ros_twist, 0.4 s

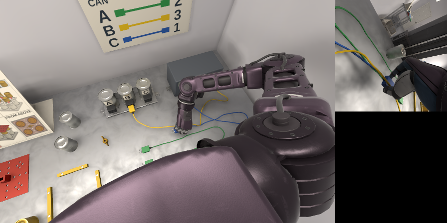R 271 -165 56, 8 36 -93, -98 20 0, 10, tips 12 23 104, 13 54 105, 6 38 53, -8 35 48, -18 35 43. Base. Head -26 65. Camera 105 -29 676, 38 -18 -91, -43 -90 0

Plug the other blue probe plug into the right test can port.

twist: {linear: {x: 0.038, y: 0.028, z: 0.063}, angular: {x: -0.01, y: 0.03, z: -0.67}}
gripper: {position: 0.000}
thumb: {thumb_x: 0.000, thumb_y: 0.000, thumb_z: 0.000}
index: {index_x: 0.000, index_y: 0.000, index_z: 0.000}
middle: {middle_x: 0.000, middle_y: 0.000, middle_z: 0.000}
ring: {ring_x: 0.000, ring_y: 0.000, ring_z: 0.000}
little: {little_x: 0.000, little_y: 0.000, little_z: 0.000}
cmd_vel: {linear: {x: 0.000, y: 0.000}, angular: {z: 0.000}}
head: {pan: 0.00, tilt: 0.00}
